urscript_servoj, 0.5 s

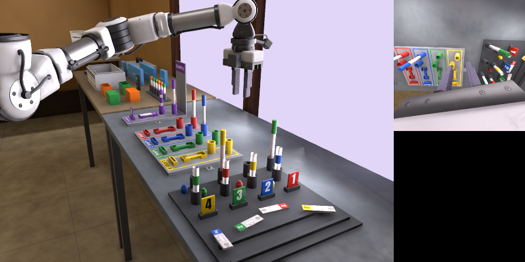R joints -30 102 83 77 80 99 131, 825 -93 1009, 0 0 -100, 2 -100 0, 31. Torso joints 608. Base. Camera 147 -703 1239, 60 72 -36, 77 -64 -1
servoj([-0.5272, 1.7847, 1.4561, 1.3361, 1.3910, 1.7294, 2.2854])
rq_move(184)
set_torso([0.608])
set_base([0.000, 0.000, 0.0000])

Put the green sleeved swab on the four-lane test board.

servoj([-0.2801, 1.7741, 1.4981, 1.2352, 1.4039, 1.7027, 2.1469])
set_base([0.000, 0.000, -0.0001])
